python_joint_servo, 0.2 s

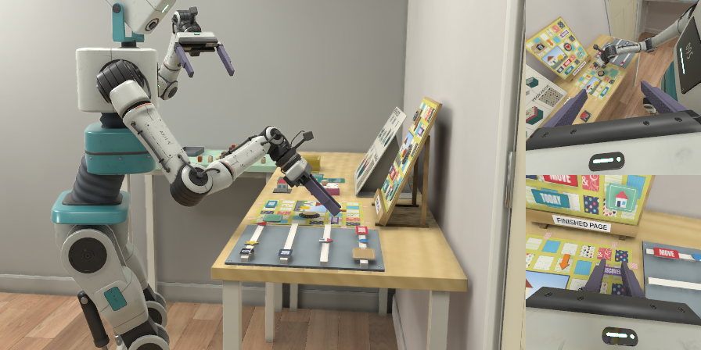R joints 31 25 -38 100 2 -84 55, 610 -235 837, 66 -22 -71, -31 -95 0, 36. L joints 66 65 -12 131 -58 88 2, 316 153 1198, 27 -71 -65, -94 -33 -2, 128. Torso joints 353. Base. Camera 110 -1852 1236, 18 97 -18, 98 -18 0
right.servo_j([0.547, 0.428, -0.665, 1.743, 0.033, -1.463, 0.964])
right.gripper.move(0.036)
left.servo_j([1.148, 1.139, -0.206, 2.286, -1.007, 1.533, 0.032])
left.gripper.move(0.128)
torso.move(0.353)
base.move(0.000, 0.000, 0.000)

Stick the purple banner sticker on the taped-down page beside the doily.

right.gripper.move(0.029)
